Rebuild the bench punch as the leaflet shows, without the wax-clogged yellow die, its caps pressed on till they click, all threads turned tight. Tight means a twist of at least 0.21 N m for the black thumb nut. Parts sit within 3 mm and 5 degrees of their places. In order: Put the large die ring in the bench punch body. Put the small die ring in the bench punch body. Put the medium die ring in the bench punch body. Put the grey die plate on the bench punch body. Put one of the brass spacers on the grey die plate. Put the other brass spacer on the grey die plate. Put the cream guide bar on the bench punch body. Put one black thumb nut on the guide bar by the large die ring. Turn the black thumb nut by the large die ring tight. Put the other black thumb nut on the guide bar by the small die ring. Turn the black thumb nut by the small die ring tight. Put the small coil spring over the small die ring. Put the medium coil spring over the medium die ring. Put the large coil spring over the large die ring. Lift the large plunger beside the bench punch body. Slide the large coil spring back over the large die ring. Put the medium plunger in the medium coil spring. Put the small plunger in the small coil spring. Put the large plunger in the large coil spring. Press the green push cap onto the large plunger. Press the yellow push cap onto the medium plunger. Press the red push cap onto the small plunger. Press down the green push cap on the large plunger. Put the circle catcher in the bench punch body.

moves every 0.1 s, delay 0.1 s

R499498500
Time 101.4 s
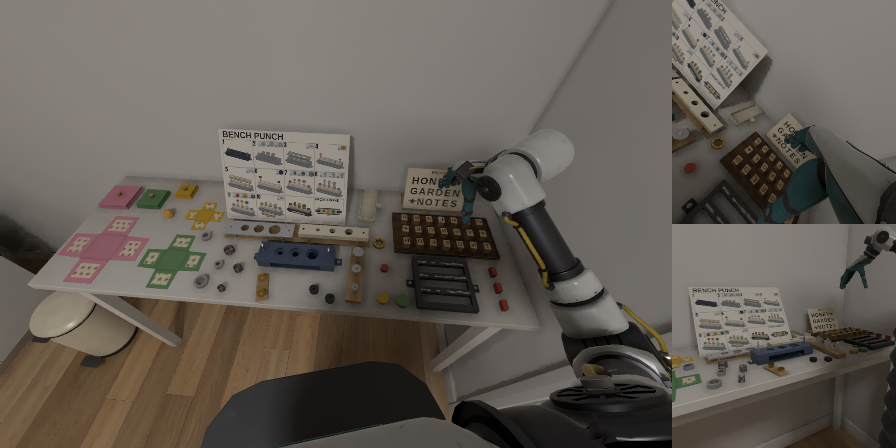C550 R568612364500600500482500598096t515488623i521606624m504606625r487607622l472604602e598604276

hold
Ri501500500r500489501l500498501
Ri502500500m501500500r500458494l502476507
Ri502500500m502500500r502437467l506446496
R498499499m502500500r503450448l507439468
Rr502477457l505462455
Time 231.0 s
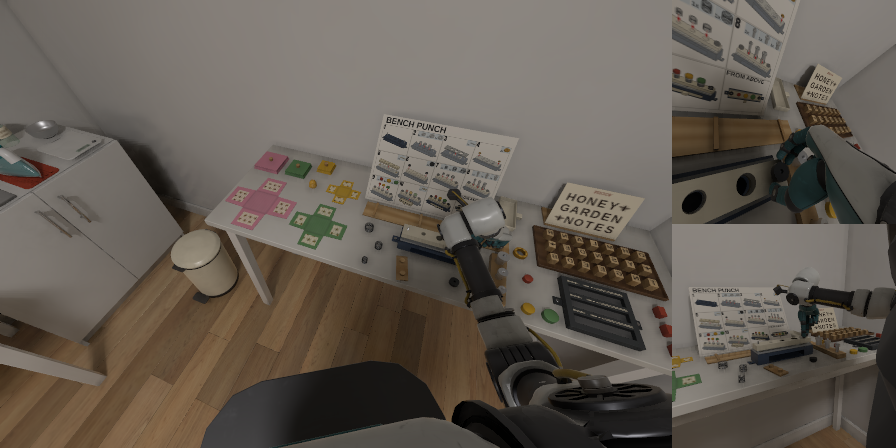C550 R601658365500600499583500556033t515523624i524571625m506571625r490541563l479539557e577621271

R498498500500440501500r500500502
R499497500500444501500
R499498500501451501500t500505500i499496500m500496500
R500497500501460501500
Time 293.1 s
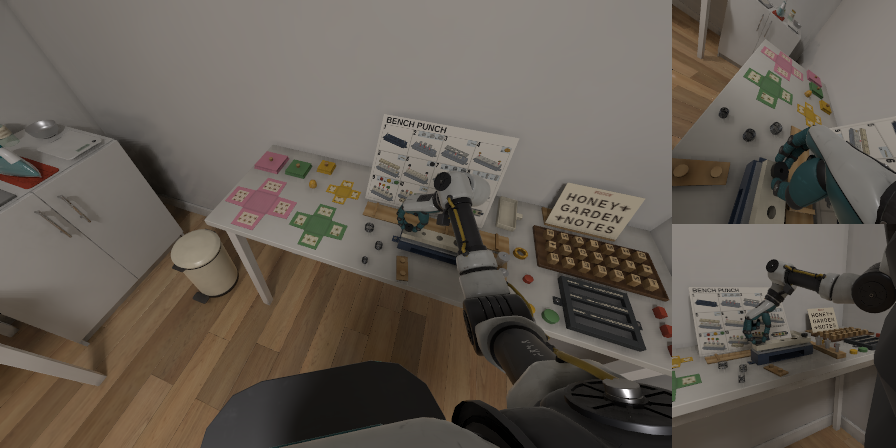C550 R554658382500600499423501563019t515529624i524563625m506563625r490540563l479539557e567615292

R498498499500558500500
R499498499500560500500r500500497l500500498
R499498499500561499500
R499498499500561499500m498484493r500501497l500500498
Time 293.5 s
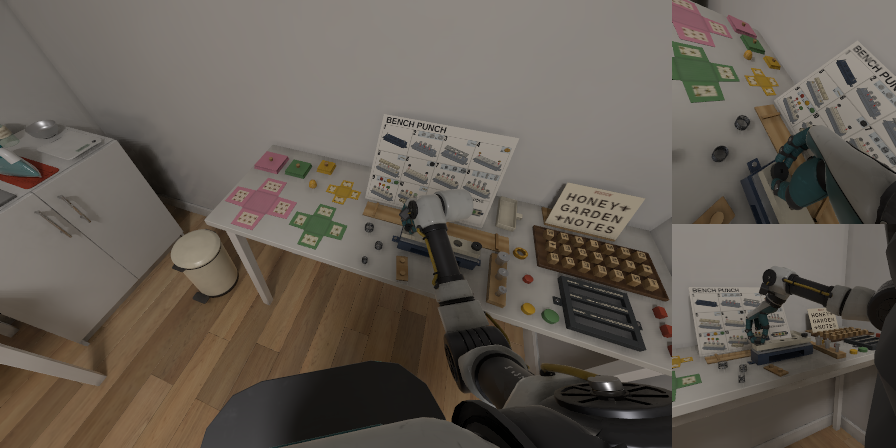C550 R554658382499600499487500599019t515529624i524563625m507563625r490540560l479540554e559624281

R498498499500561499500
R499498499500561499500
R499498499499562499500t503529489r500501498l500501499
R499498499499562498500
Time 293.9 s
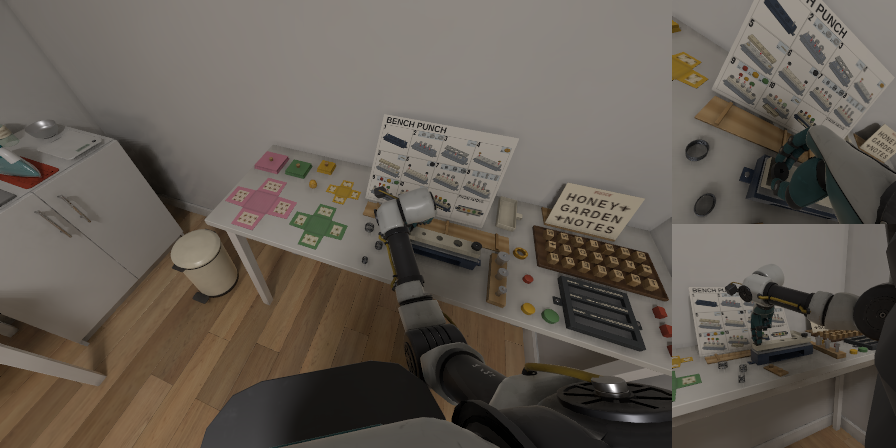C550 R554658382498600500561501579018t515529624i523563625m505562625r490541558l479540552e542625282

R499498499499561499500t502526490i498486495m500486494r500501499l500501499
R499498499500560499500t503529489i498485495m500485493r500502499l500501499
R499497499500558499500
R499497499500550499500
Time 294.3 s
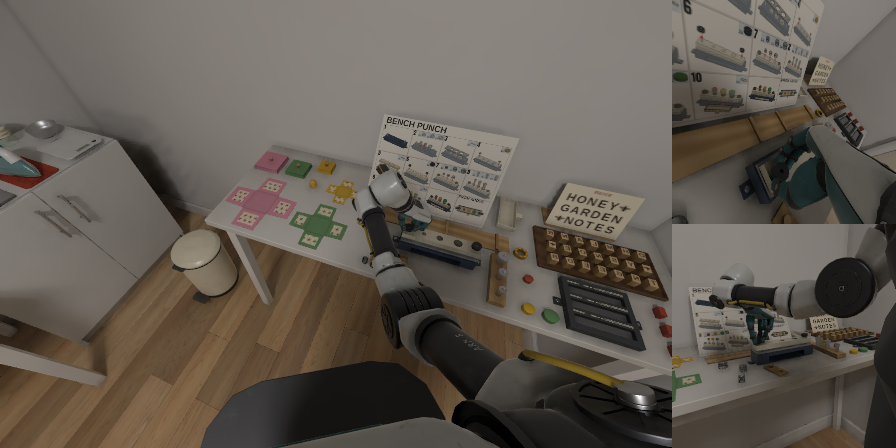C550 R554658382500600500599500513018t514529624i524562625m505562625r490542556l478542551e532616296

R499497499500540500500
R499497498500524500500
R499497498500511500500
Rt503527490i498486495m500486494
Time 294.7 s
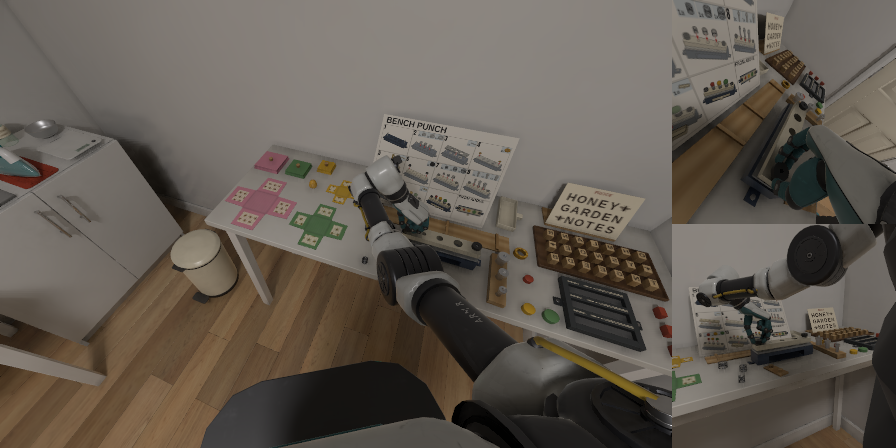C550 R554658381500600500595500467018t514529624i524562625m505562625r490543556l478542551e529602309

Rt502520493i498489496m501489495
hold
Rt501512497i499494498m500493497
Rt500502500i500499500m499499500
R499498499500497500500t500499500i500502500m499502500
R499498499500491500500t500497500i500504500m499504500
R499498499500480500500t500494500i500506500m500507500r500499502l500499501
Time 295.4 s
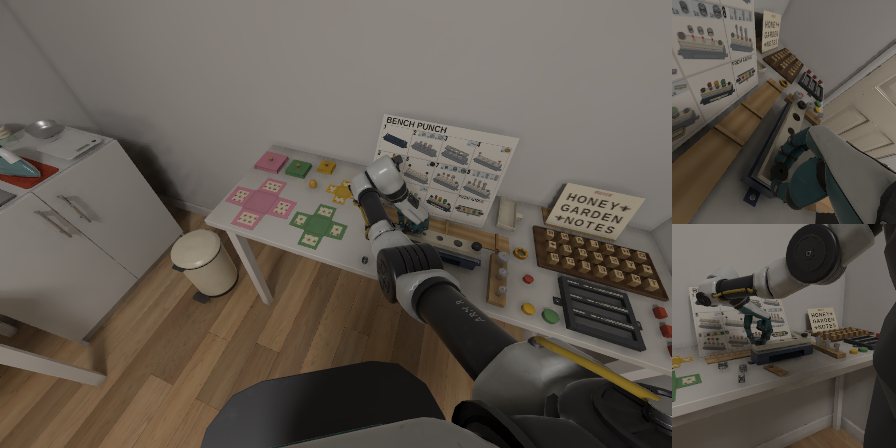C550 R554658382500600500595500467022t514527624i525564625m506564626r490543556l478542551e529602309

R499498499500466500500t500495500i499506500m500507500r500498504l500498504
R499499498500453500500t500498500i499504500m501504500r500499503l501497504
R500499498500444500500r500499506l501499505
R500498498500440500500m501499500
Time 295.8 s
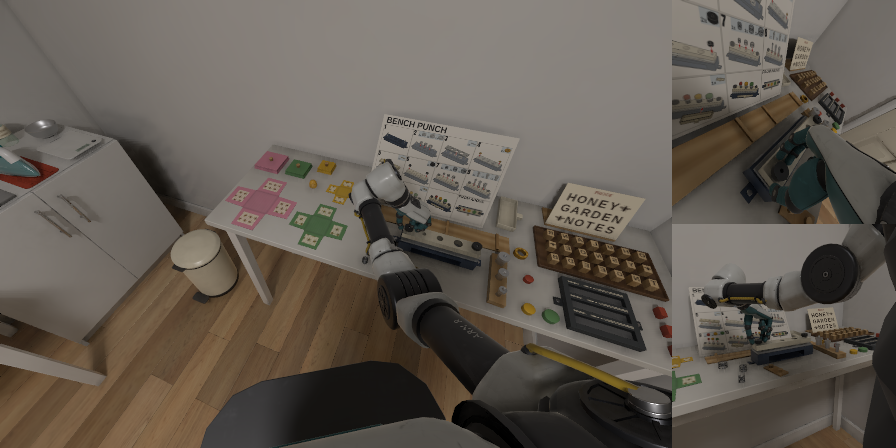C550 R554658382500600500600500505034t514522624i524571625m505571626r490541559l478540554e531612299

R500498499501439500500l500500503
R499498499501439500500r500500502
R499499499501440500500r500500502l500500502
R499498499500439500500
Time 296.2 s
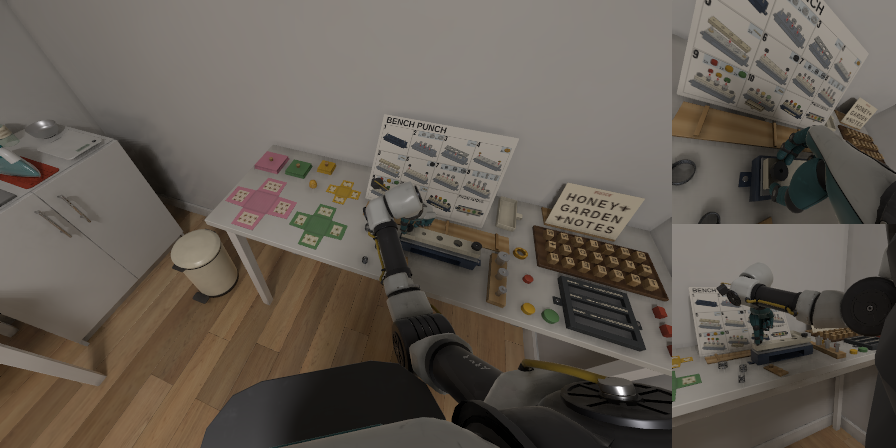C550 R554658382500600499567501574033t514523624i524571625m506570626r490541564l478539558e538624284

R499498499500439500500
R499498500500439501500r500499501
R499499500500439501500
R500498500500441501500
